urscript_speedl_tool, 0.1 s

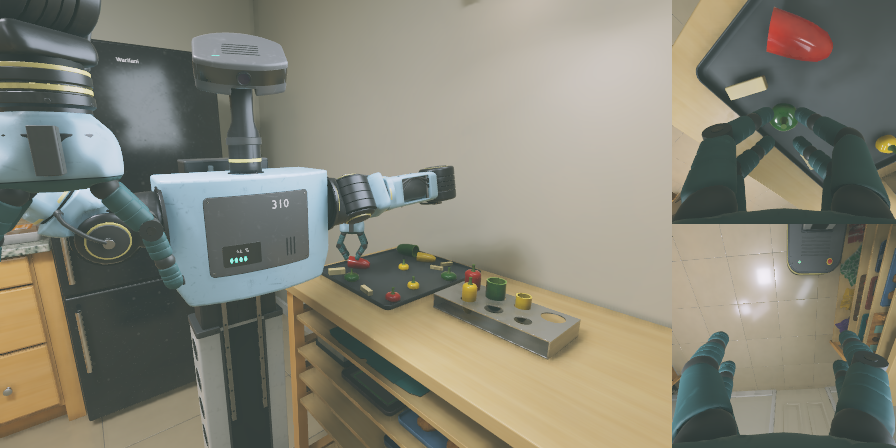R -209 111 265, 0 100 0, 84 0 54, 112, tips 19 -66 131, 19 66 131, -19 66 131, -19 -66 131. L 51 380 1140, 0 100 0, 99 0 -11, 21, tips 19 19 131, 19 -18 131, -19 -18 131, -19 18 131. Base. Camera 1330, 0 23 97, 100 1 0

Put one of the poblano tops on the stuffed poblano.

speedl(in_tool([0.000, 0.000, 0.000, 0.00, 0.00, 0.00]), a=5) # right
rq_move(0) # right
set_thumb([0.000, 0.000, 0.000]) # right
set_index([0.000, 0.000, 0.000]) # right
set_middle([0.000, 0.000, 0.000]) # right
set_ring([0.000, 0.000, 0.000]) # right
speedl(in_tool([-0.006, -0.003, 0.097, 0.00, 0.00, 0.00]), a=5) # left
rq_move(208) # left
set_thumb([0.000, 0.000, 0.000]) # left
set_index([0.000, 0.000, 0.000]) # left
set_middle([0.000, 0.000, 0.000]) # left
set_ring([0.000, 0.000, 0.000]) # left
set_base([0.000, 0.000, 0.00])
